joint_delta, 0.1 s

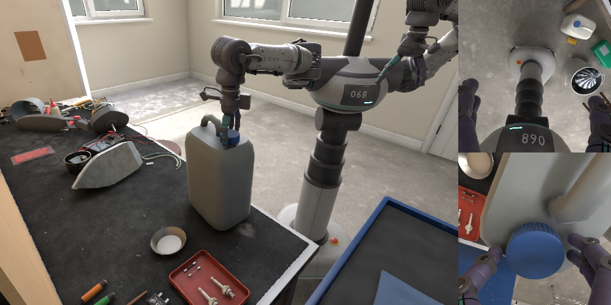R joints 111 5 -87 54 -110 99 -42, 371 -406 258, 0 0 -100, -95 31 0, 52, tips 0 -32 96, 8 31 97, -8 31 97. L joints 135 9 84 78 134 100 -18, 276 -3 360, 0 0 -100, 0 -100 0, 83, tips 0 50 96, 8 -49 97, -8 -49 97. Torso joints 246. Camera 891 -415 528, -85 2 -52, 1 100 2

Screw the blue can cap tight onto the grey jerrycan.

R506501513498487493339499t500500500i500499500m500498500
